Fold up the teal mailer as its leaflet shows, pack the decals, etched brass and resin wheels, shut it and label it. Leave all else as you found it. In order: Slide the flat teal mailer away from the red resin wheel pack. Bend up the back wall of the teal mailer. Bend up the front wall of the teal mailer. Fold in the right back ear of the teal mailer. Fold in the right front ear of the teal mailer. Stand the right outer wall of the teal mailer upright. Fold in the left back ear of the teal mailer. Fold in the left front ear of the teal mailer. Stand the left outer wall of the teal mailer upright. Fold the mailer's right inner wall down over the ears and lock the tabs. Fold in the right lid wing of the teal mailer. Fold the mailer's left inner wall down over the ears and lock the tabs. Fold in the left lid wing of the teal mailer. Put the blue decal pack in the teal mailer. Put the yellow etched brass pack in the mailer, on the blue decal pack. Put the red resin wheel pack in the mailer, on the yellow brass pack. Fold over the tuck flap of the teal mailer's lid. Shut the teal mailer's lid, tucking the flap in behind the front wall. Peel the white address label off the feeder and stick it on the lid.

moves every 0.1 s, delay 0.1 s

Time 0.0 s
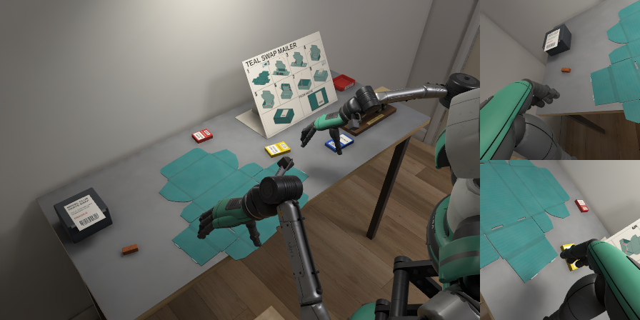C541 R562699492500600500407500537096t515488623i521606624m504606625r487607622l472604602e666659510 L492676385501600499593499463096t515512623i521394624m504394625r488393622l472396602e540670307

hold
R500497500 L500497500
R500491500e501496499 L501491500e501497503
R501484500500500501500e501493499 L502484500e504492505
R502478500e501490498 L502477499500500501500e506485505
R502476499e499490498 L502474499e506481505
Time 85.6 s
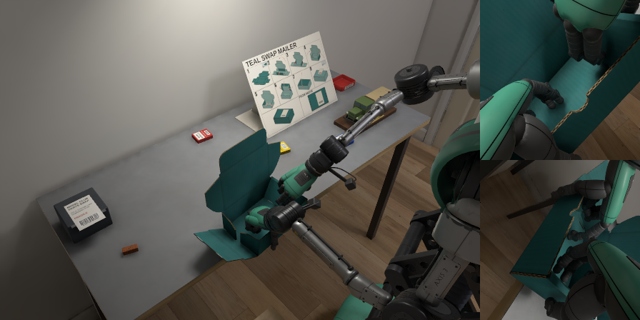C541 R534719455481590539425512436033t516522623i524573625m506568625r490540563l479539557e624647501 L515727425499600501550502413077t515500625i524408625m507408624r490459565l479461559e578680338

hold
R498501501 L498501501500500500500
hold
hold
Rt500505500i500496500m500495500 Li500498500m500497500
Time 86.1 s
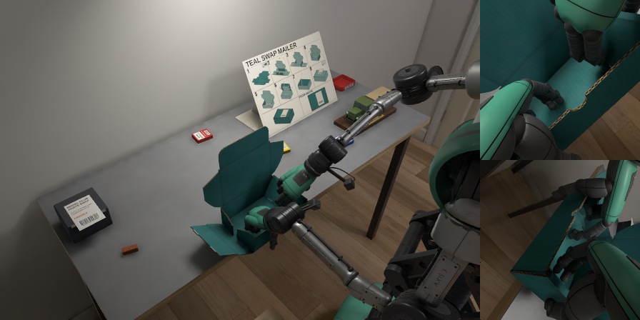C541 R534720455481590540425513436034t516522623i524573625m506568625r490540563l479539557e624647501 L514727426498600503550503413075t515499625i524409626m507410625r490459565l479461559e578680338

Rt500507499m500495499r500501499
Rt500508499i500495499m500494498 Lr500500501l500500501
Rt500510498i500495499m500493498l500501499 Lt500501500m500498501
Rt500511498i499495499r499500498l500501498
Rt500512498m500494499 Lm500499501
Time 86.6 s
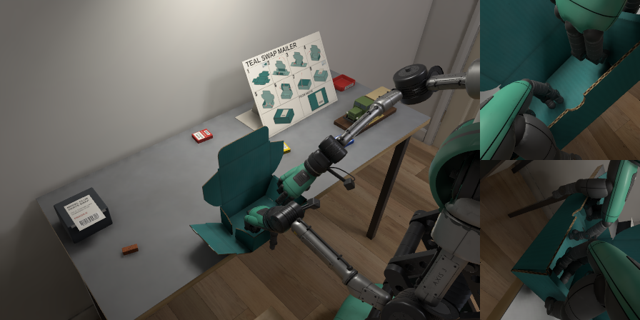C541 R534720455481590540424513436026t516524624i524568624m506564624r490541562l479540556e624647501 L514726425498600502550502414078t515500625i524407626m506407625r490459566l479461560e578680338

Rt501513497i499496499m500494498
Rt501515497i500496500m500493498r500501499
Rt501515497i500496500m500493498 Lm500499500
Rt501514496i500495499m499492497
Rt501515496i500494499m499490497 Lm501500500
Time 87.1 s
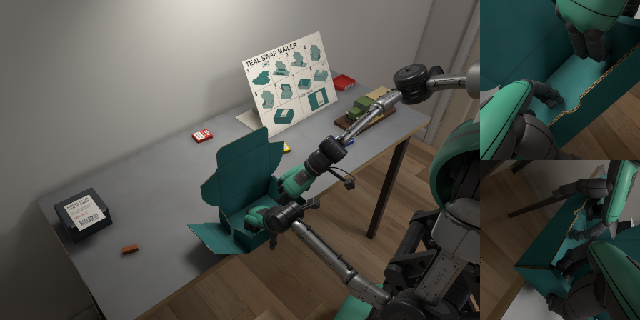C541 R534720455481590539425513436019t516529623i523565625m506561625r490542560l478540555e624647501 L514726425498600502550502414080t515500625i524407626m505405625r490459566l479461560e578680338

Rt501517495i500493498m499489496l500500499
Rt501518494i499493498r500500499
Rt501521493i499492498m500488495r500500498l500501498 Lm501502501
Rt501522493r500501498
Rt501522492i499492498m500488495r500501498l501501498
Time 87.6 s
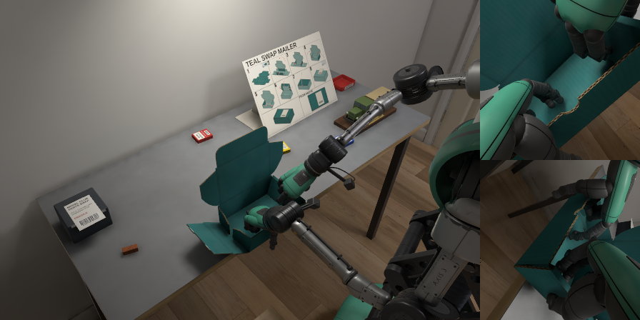C541 R534719455481590539425512436015t516530623i523562624m506559625r490542558l478541553e624647501 L514726425498600502550502414080t515500625i524407626m506405626r490459566l479461560e578680338

Rt501523492m499488495 Lm501502500
Rt501524491i499492497
Rt501525490m499487494 Lm501502500
Rt502526490i499490497m500485494
Rt503526489m500485493
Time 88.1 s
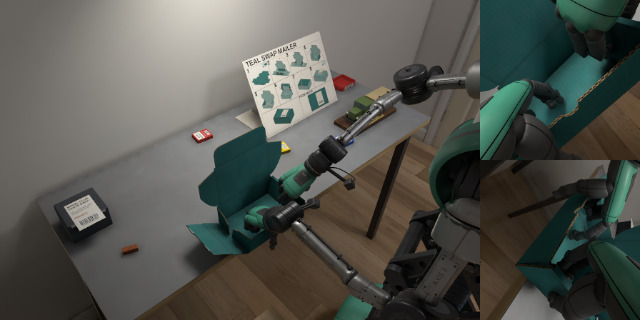C541 R534720455481590539425512436010t515533623i523560624m506557624r490543557l479541552e624647501 L514726425498600502550502414079t515500625i524407626m506407625r490459566l479461560e578680338

Rt503527489i499490497
Rt502527489i499490497m498485493
Rt502526489m498484492
Rt502521492i499493498m499486494r500500499l500500499
R500499501498499502500t503525489i498491497m501485492
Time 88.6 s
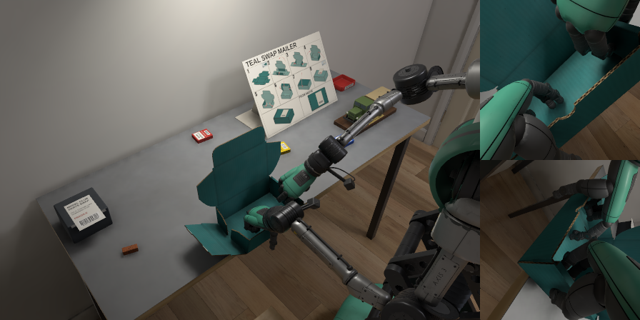C541 R534720455481590539425512435004t515536623i523556624m505555625r490542557l479541551e624647501 L514726425498600502550502414079t515500625i524407626m507407625r490459566l479461560e578680338

R502498502495497504500t504529486i498490496m501483491r500501499
R503498503493496506500t503530485i498489495m498482490
R503498503493495507500t501524490i499491497m496484492r499501499
R502498503492495507500t502524490i499490497m499483491l500501500
R502498503492495507500t502527487i498488495m498480489 Lm499500501
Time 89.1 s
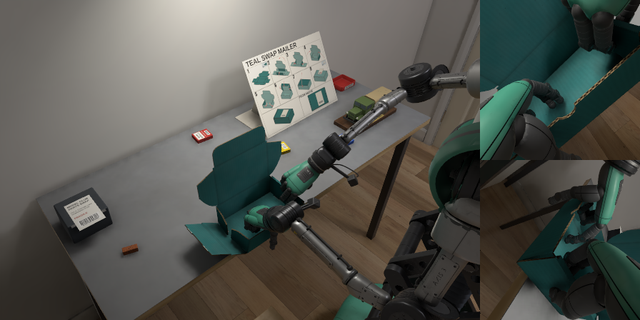C541 R534719456469591528429498430003t516538622i524558625m507556626r490543556l478542551e631648506 L514726425498600502550503414079t515500625i524407626m507406625r490459566l479461560e578680338

R502498502494497505500t502529485i497485494m497478487
Ri497485493
Lm499501500
Rt503528486
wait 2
Lm498501501
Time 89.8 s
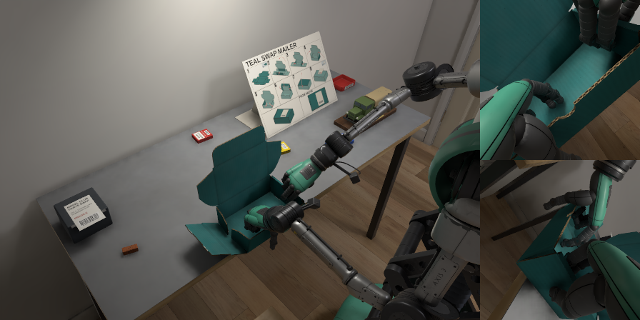C541 R535719456465591522431491428003t516539622i522558625m506556626r489543556l478542551e633648507 L514726426498600502550503413079t515500625i524407626m507406625r490459566l479461560e578680338

Rm498477486 L500505498
L500508498
L501510498
L501511498
L501512497i500499500
L500512497
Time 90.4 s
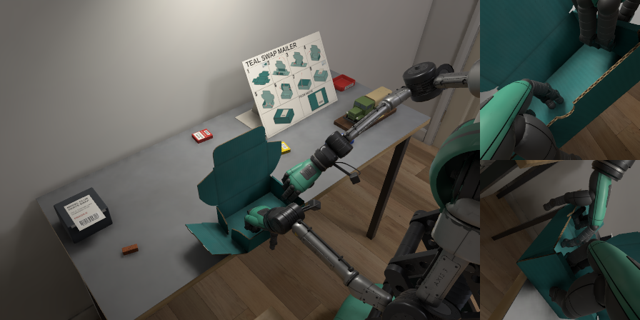C541 R535719456465591522431491428003t516539622i522558625m506556626r489543556l478542551e633648507 L514727426497600504550505413078t515500625i524407626m506407625r490459566l479461560e579680338

L500512497m499499502
hold
Rm498476485 Li500498499
Li499497499m498498502
R499497500499500499500 L501512497
R498497501496502495500 L501513497i500499500m498497502
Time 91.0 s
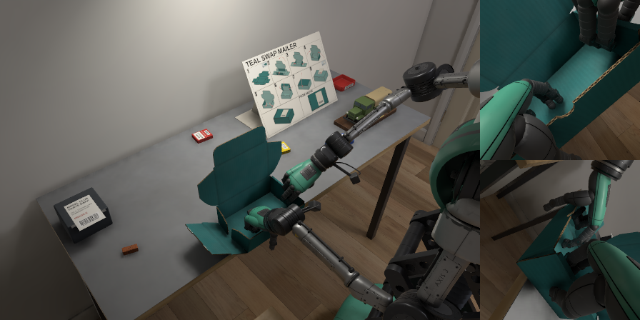C541 R535719456465591522431491428003t516539622i522558625m506556626r489543556l478542551e633648507 L514727426496600505550506413079t515500625i523405625m506408624r490459566l479461560e579680337

R497498502493504491500 L501514497i500501501
R496499502492505489500t502527487m498476484
R496500502492506488500 Li500501500m498496503
R496501503492506488500 L500514497
R496502504492506488500t503529486i499487495m498477485 Li500502500
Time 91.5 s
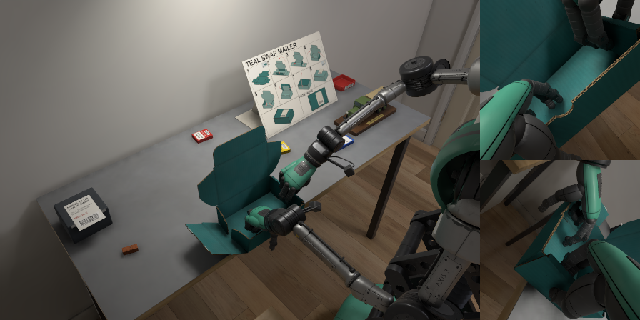C541 R534719456483598512424495435003t515537623i522556624m506555625r489543556l478542551e627643506 L514727426496600505550507413079t515500625i523406625m506407624r490459566l479461560e579680337

R495503504492506488500 L500515497m499496503
R496504504493505488500 Lm499495503
R497504504495503492500t503531485i498490496m498478486
hold
Lm498495504
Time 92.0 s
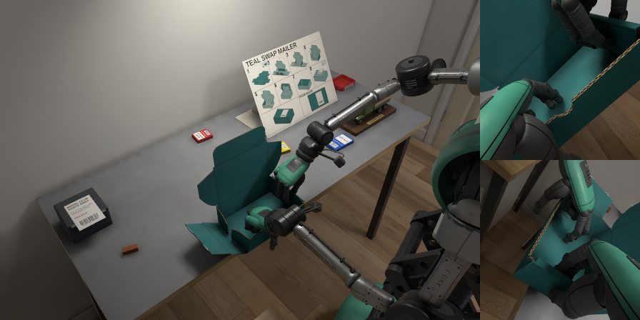C541 R534719456497600503421499439003t515536623i524555624m506554624r489543556l478542551e624642504 L514727426495600506550507413079t515500625i523406625m506407624r490459566l479461560e579680337

Li501501500
R498505503499501498500
R498508504497501497500 Lm499494503
R498511504496501495500 Li500499500
R498513505495501494500
R498515505494500493500 Lm499494502
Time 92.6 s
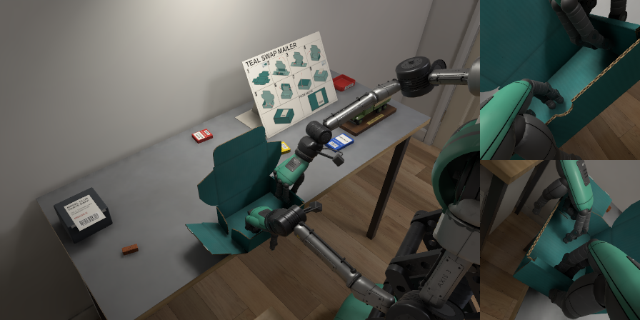C541 R534719456500600499420499440003t515536623i524554624m506554624r489543556l478542551e623643503 L514727426495600506550507414079t515500625i524407625m506407626r490459566l479461560e579680337

R498517505494500493500t505533484i497487494m498483492
R498517505495501494500 Lm499494502
R499517505496501495500
R499518504
hold
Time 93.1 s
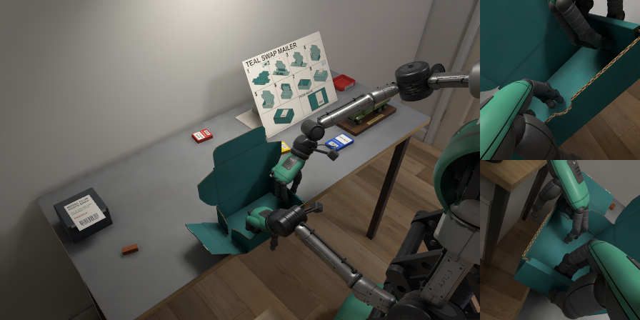C541 R533719456505600492421499439003t516535624i523553624m508553624r489544555l478542551e622645501 L514727425495600506550507414080t515500625i524406625m506405626r490459566l479461560e579680337

R500518504
Lm499496502
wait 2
Rt503531485i498490495m497485493
R500519504t503527488i498493496m497487494
R500520504t502523490i499494497m498489495
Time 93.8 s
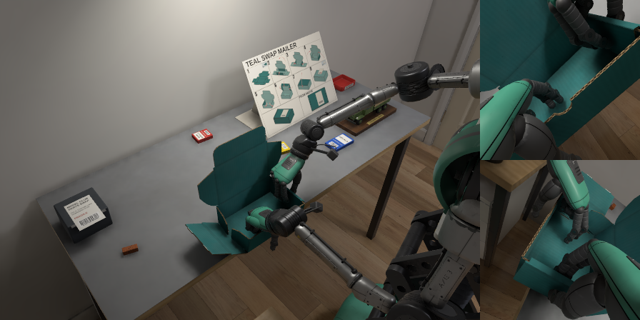C541 R533719456505600492421499439003t516535624i523553624m506553624r489544555l478542551e622645501 L514727426495600506550507414080t515500625i524406625m506405625r490459566l479461560e579680337

Rt502521492i499496498m499490496
R500520505t502519493i499497499m502491496 Lm499497502
Rt501518494
R501520505t501517494i499498499m499492496
R501521505t501517495i500498499m499493497
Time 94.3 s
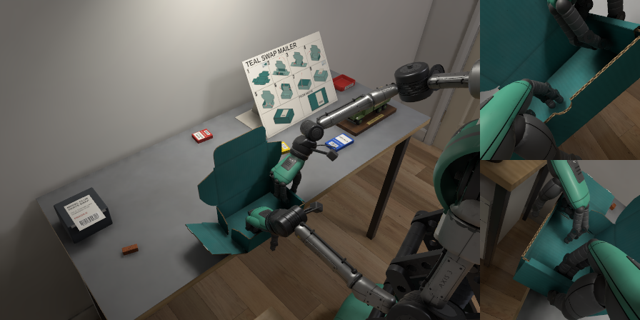C541 R533720456505600492421499439004t516533624i522553623m507552624r490544554l478542551e622645501 L514727425495600506550507414080t515500625i524406625m506405625r490459566l479461560e579680337

L499517499
Rt501516495 Lm500498501
Ri500499500
hold
hold
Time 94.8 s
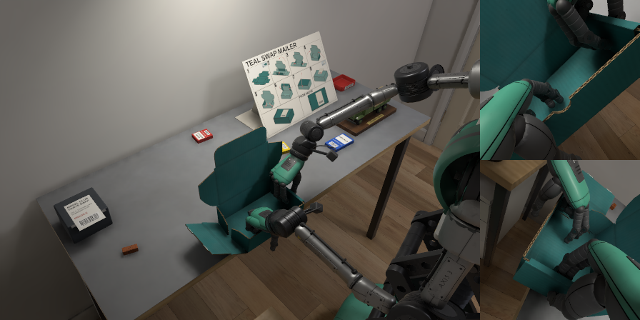C541 R533720456505600492421499439005t516533624i523553623m507552624r490543554l478542551e622645501 L514727425495600506550507414080t515500625i524406625m506405624r490459566l479461560e580680337

Li499500500
R501518505t500509498i500499500m499497499r500500501 Lm500499503
R501514505t500501500i500500499m500499500r500500501 Lm500500503
R501512505t500499500i500501500m500501500r500500501
Rt500499500i500502500m500502500r499500500 L499516499
Rt500498500i500503501m500502500r499500500 Lm499499503
Rt500498500i500503501m500503500
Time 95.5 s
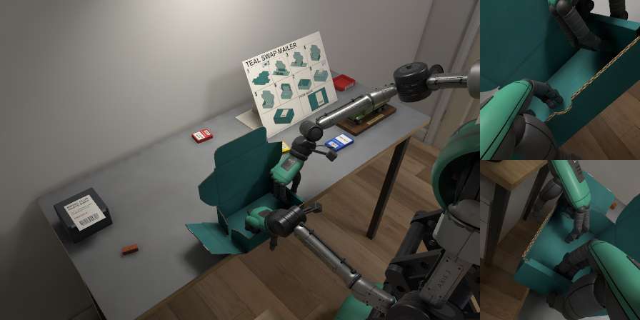C541 R533720456506600492421500439010t516530624i523555624m506554624r489543554l478542551e622645501 L514727426495600506550508414079t515500625i523406625m507406625r490459566l479461560e580680337

R502506505499502499500t500493500i500510501m500512501r500499504l500499501
R503496504501504501500t500487500i501516501m500518501r501498509l501498505
R503485503502506503500t500486500i501519501m500520501r501497511l501497505
R502476500502506505500t499491500r501498507l501499503 Lm498497503
R502474498503506506500t499497500r500500503l500500502
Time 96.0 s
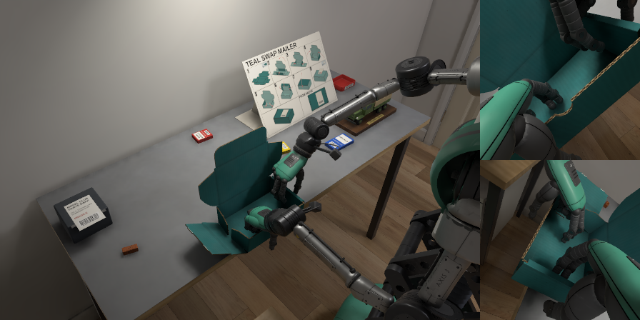C541 R534714457501600495417498445044t515516624i524575625m507576625r490540564l478540556e625641506 L514727426495600506550508414078t515500625i523406625m506409625r490459566l479461560e579680337

R502475498503507506500r500500502l500500502e508483513 Lm499495503
R502478500503508505500i500501500 Lm499495503
R504482503501510503500l500500502 Lm499495503
R506487506500513502500 Lm499495503
R509491509498516501500 Lm498494503
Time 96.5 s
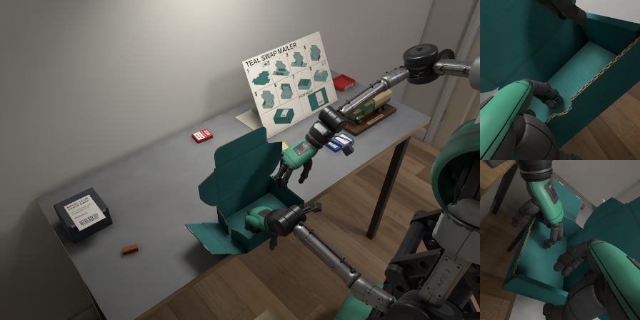C541 R537703457492600501409493459047t515516624i524577625m507578626r490540566l478540558e631636512 L514727426495600506550507414079t515500625i523406625m506408625r490459566l479461560e579680337

R510494510497518500500l501500501
R510495511497519500500l501499501
R510495511497519500500 Lm499493503
R510495511497519500500e515505504
R510495511497519500500e513504504
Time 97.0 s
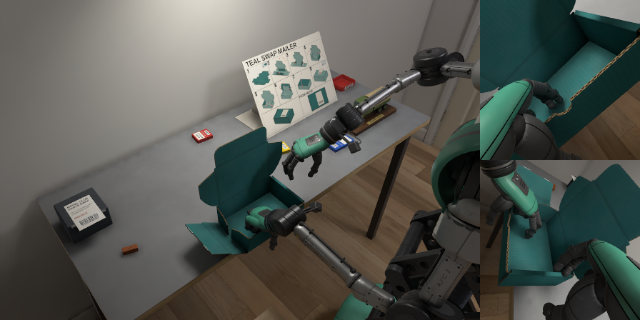C541 R544699463490599498401490495047t515516624i524577625m507578626r490540566l479539559e640640514 L514727426495600506550507414079t515500625i523406625m506407625r490459566l479461560e580680337

R509494511497519501500
R510495511497519500500 Lm499493503
R510495511497519500500 Lm499492503
R510496510497518500500 L500516497
R508496511497518500500
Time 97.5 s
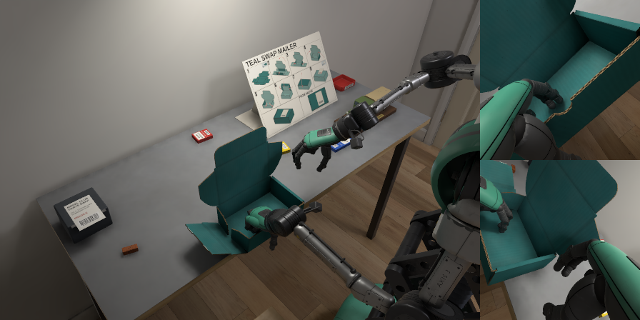C541 R551695468487599497405489529047t515516624i524577625m507578626r490540566l479539559e647643515 L514727426495600506550507414079t515500625i523406625m507407625r490459566l479461560e580680337

R505497511497519500500 L500516498m498492503
R500498511497519500500e498504497 L500516498
R495501511497518501500e494504496 Lm498492503
R489502512497518501500
R484505513498517501500 Lm498491502
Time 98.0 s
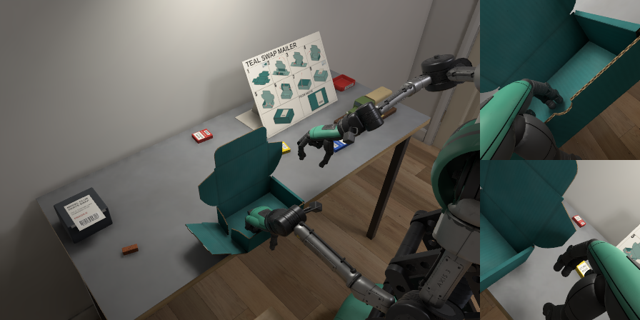C541 R551694473484599496418489557047t515516624i524577625m507578626r490540566l479539559e646645514 L514727426495600506550508414079t515500625i523406625m506407626r490459566l479461560e579680337

R479505515498514501500
R476507516499511500500 L500516498
R474507514500508500500
R474507507500505500500 Lm499491502
R477506499
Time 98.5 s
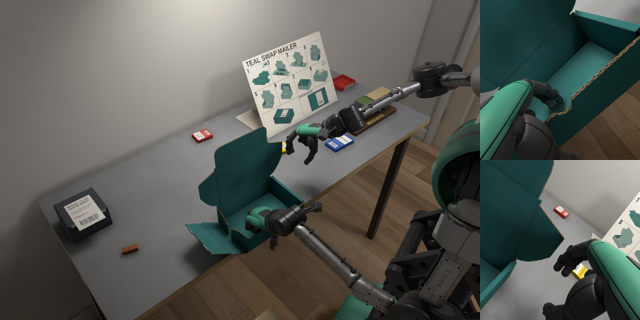C541 R539697479482598498430489571047t515516624i524577625m507578626r490540566l479539559e638648509 L514727426495600506550507414079t515500625i523406625m506407626r490459566l479461560e580680337

R484506491500501501500e487502492 L500515498m499490502
R493505486501500503500e493503494
R500505480501499505500e499505495 L500515498
R505505477500498506500i502500500e503508496 Lm500493501
R506504476500498507500 Lm501495501
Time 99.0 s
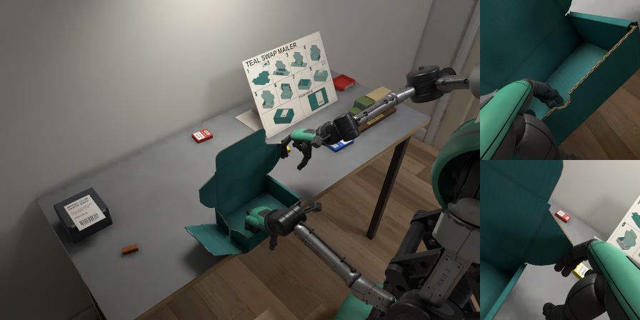C541 R538698472476597499432484571047t515516624i524578625m507578626r490540566l479539559e635651506 L514727426495600505550507414081t515500625i523406625m505403626r490459566l479461560e580680337

R505504479500499508500
R503503484500499507500 Lm501497502
R501502492 Lm501498502
Ri499500500 Li501500500m501499502
Lm501500502
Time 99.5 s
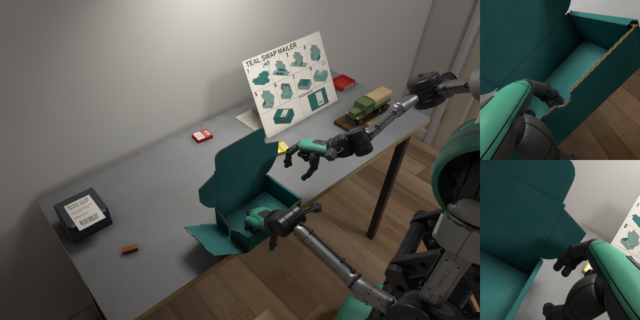C541 R539699465467594499432477570047t515516624i524578625m507578626r490540566l479539559e636654504 L514727426495600505550507414081t515500625i524406625m506403625r490459566l479461560e580680337

L502515499
L502515499m500501503
hold
R498502502 Lm500502503
hold
Lm501502503
Lm501503503
hold
R497501500500500500500 Lm501503502
R491500498500497504500
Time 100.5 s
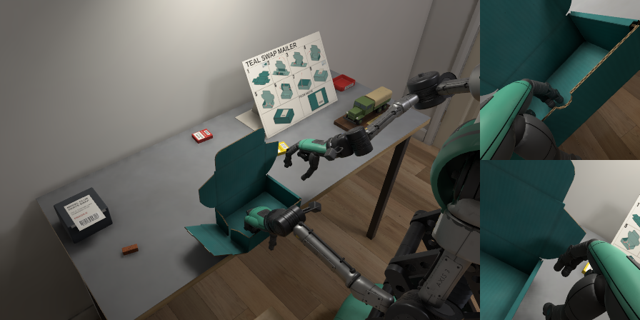C541 R539699466467594499432477570047t515516624i523578625m507578626r490540566l479539559e636654504 L513727426495600506550508414080t515500625i524406625m506404625r490459566l479461560e579680337

R484500494500495508500 Lm501504502
R480500492500494510500
R479501491501495511500e495503495
R479502491502496512500 Lm501505503
R479504492503497512500
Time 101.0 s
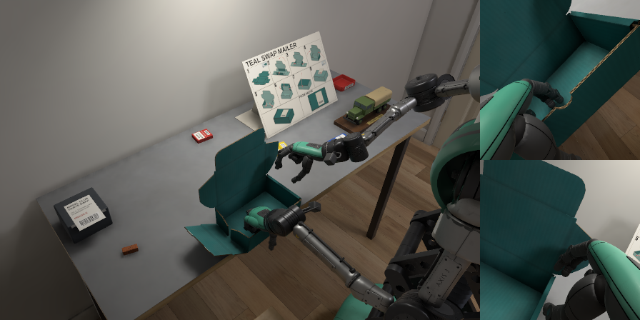C541 R530699462451587497432464564047t515516624i523578625m507578626r490540566l479539559e634656502 L513727426495600506550507414080t515500625i524406625m506404625r490459566l479461560e579680337

R479505495504498512500
R478506498506499512500 Lm501506502
R478505502507499511500
R479506505508499510500
R480507509508500509500e490502491
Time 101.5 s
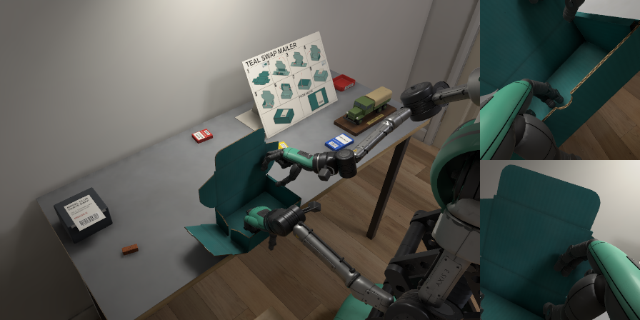C541 R518700462435576505439444557047t515516624i523578625m507577625r490540566l479539559e630660496 L513727426495600506550508414080t515500625i524406625m506405625r490459566l479461560e579680337

R481507510507500508500
R487504509505500505500 Lm501507503
R495502503501500501500m500502500
R504499496497500496500
R511496490494501492500m500504501 L503516497
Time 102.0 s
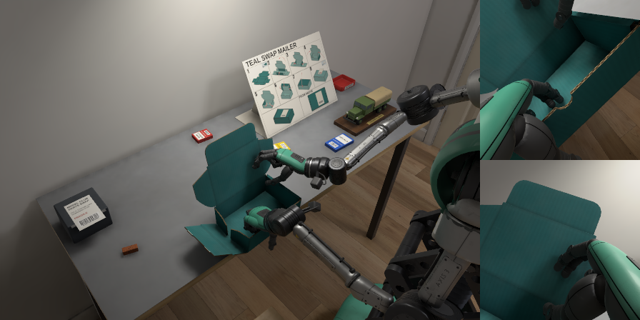C541 R515701463432572509442439554046t515516624i523578625m507577625r490540566l479539559e628660494 L513727426495600506550508414080t515500625i524406625m507405625r490459566l479461560e579680337

R516495487493502490500 Lm500508502
R519495485494502488500
R521496485496502487500m500499500e501496504
R522497486497503486500e499495503
R524498486497502486500e500497502
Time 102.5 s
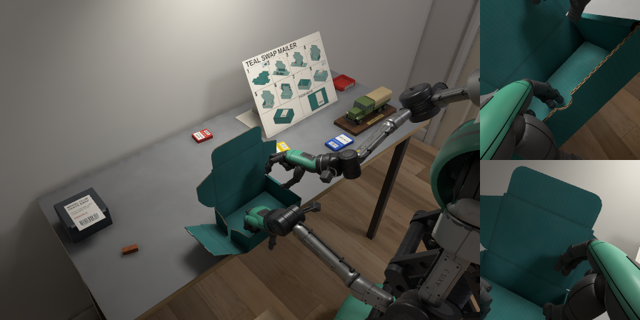C541 R526699456447584504434455561047t515516624i523578625m506578626r490540566l479539559e630659496 L513727426495600506550508414080t515500625i524406625m506406625r490459566l479461560e579680338

R525498486498501485500e501499502
R526498486498500486500e501499502
R525498486498499487500e501499502
R517499491498499491500
hold
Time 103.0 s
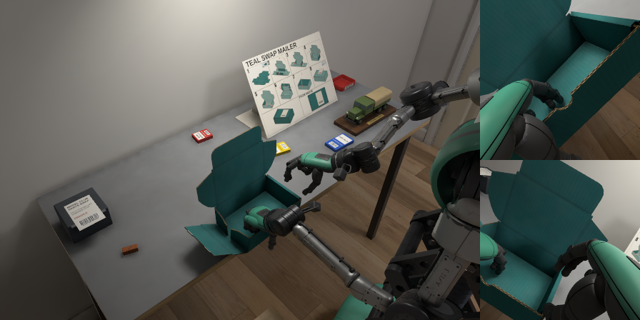C541 R540698449466594501426473562047t515516624i523578625m506578626r490540566l479539559e631659497 L513727426495600506550508414080t515500625i524406625m506406625r490459566l479461560e579680338

Lm501508502
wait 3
R498500500
R498500499
hold
hold
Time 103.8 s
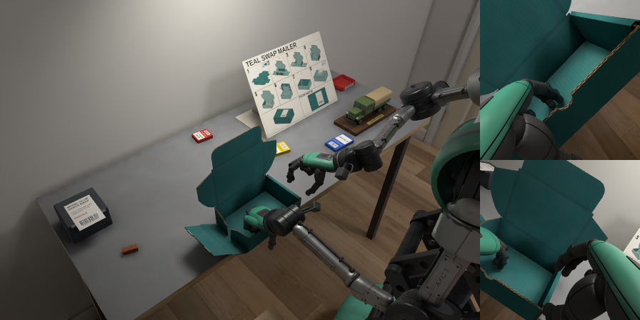C541 R540698448467594500426474562047t515516624i523578625m506578626r490540566l479539559e631659497 L513727426495600506550508414080t515500625i524406625m507406625r490459566l479461560e579680338

hold
R506497522499500496500
R513493543498500492500
R512492555497500491500e527479532 Lm500508503
R505493554497500491500
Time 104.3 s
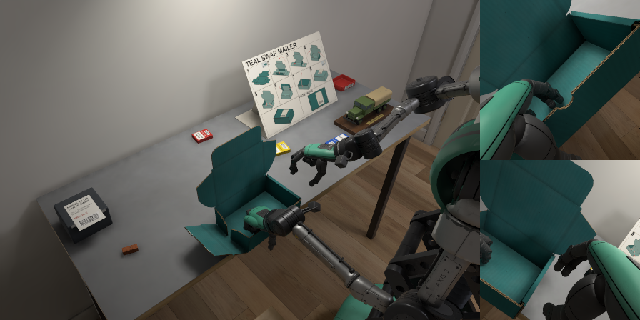C541 R545696462475597498424482563047t515516624i523578625m506578626r490540566l479539559e638654505 L513727426495600506550508414080t515500625i524406625m507406625r490459566l479461560e579680338

R494496551498501493500
R485499546499502495500 Lm500508502
R477503538500503497500
R472504530500503498500e487494499
R471505516500503499500e482497494
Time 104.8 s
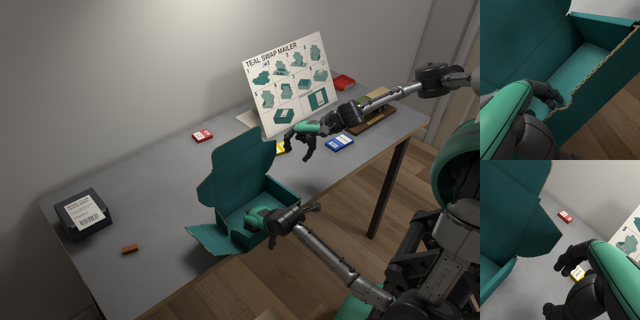C541 R538696483483598496425489566047t515516624i523578625m506578626r490540566l479539559e640648510 L513727426495600506550508414080t515500625i524406625m506406625r490459566l479461560e579680338

R474505504e480500491
R481504491500501501500
R489504484 L504516496
R499503481501500503500
R506503481501500504500
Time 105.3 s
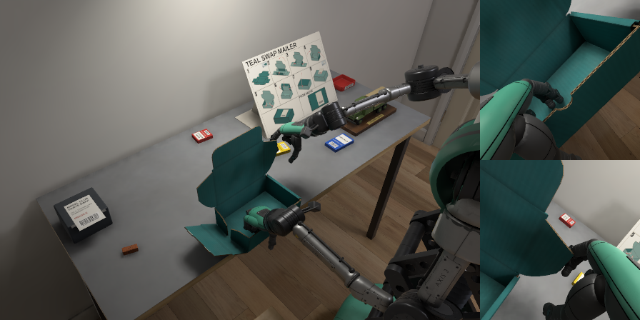C541 R531697480481598497427488567047t515516624i523578625m506578626r490540566l479539559e633650506 L513727426495600506550508414079t515500625i524406625m506406625r490459566l479461560e579680338

R510504481500500505500
R510503480500499506500i501500500 Lm501508502
R508503478500499508500
R506503478500499508500i501498500e506507497
R503502484499499505500i501496500
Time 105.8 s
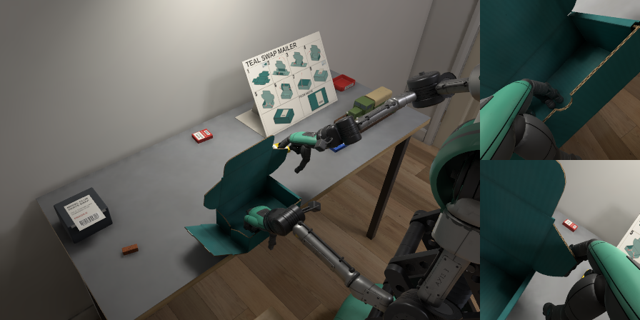C541 R536699469469595498429478566048t515516624i523581625m506578626r490540566l479539559e637654505 L513727426495600506550508414079t515500625i524406625m506407625r490459566l479461560e579680338

hold
Ri501495500
R497500499500499500500
Ri500495500 Lm501507503
R498500499
